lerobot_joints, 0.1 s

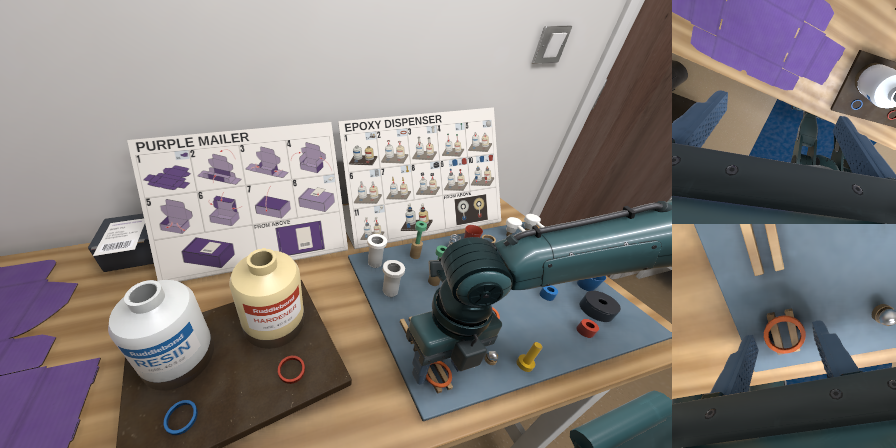R joints 103 70 -124 138 77 -73 72, 291 -256 34, 0 -1 -100, -4 -100 1, 57. L joints -19 131 35 70 125 -110 15, 412 442 423, 0 0 -100, 16 -99 0, 110. Torso joints 346. Base. Head -19 36. Camera 112 -28 489, 76 -26 -59, -32 -95 0
{"right_j1.pos": 103.3, "right_j2.pos": 69.6, "right_j3.pos": -124.2, "right_j4.pos": 138.2, "right_j5.pos": 76.6, "right_j6.pos": -72.7, "right_j7.pos": 71.6, "right_grip.pos": 52, "left_j1.pos": -19.1, "left_j2.pos": 131.1, "left_j3.pos": 35.1, "left_j4.pos": 70.1, "left_j5.pos": 124.8, "left_j6.pos": -110.4, "left_j7.pos": 15.4, "left_grip.pos": 100, "t1.pos": 346.1, "forward.pos": 0.0, "left.pos": 0.0, "turn_left.pos": 0.0, "pan.pos": -18.8, "tilt.pos": 36.5}

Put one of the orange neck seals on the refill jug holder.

{"right_j1.pos": 102.7, "right_j2.pos": 69.4, "right_j3.pos": -124.4, "right_j4.pos": 138.0, "right_j5.pos": 75.9, "right_j6.pos": -72.2, "right_j7.pos": 71.9, "right_grip.pos": 52, "left_j1.pos": -19.1, "left_j2.pos": 131.1, "left_j3.pos": 35.1, "left_j4.pos": 70.1, "left_j5.pos": 124.8, "left_j6.pos": -110.4, "left_j7.pos": 15.4, "left_grip.pos": 100, "t1.pos": 346.1, "forward.pos": 0.0, "left.pos": 0.0, "turn_left.pos": 0.0, "pan.pos": -18.7, "tilt.pos": 36.4}
